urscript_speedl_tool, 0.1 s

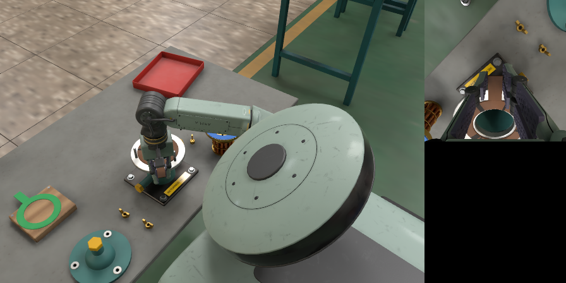R -150 863 725, 0 100 0, -98 0 -21, 23. Base. Camera 1004, 0 71 70, 100 0 0

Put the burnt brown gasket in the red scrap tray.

speedl(in_tool([-0.003, 0.000, -0.053, 0.00, 0.00, 0.00]), a=5)
rq_move(254)
set_base([0.000, 0.000, 0.00])
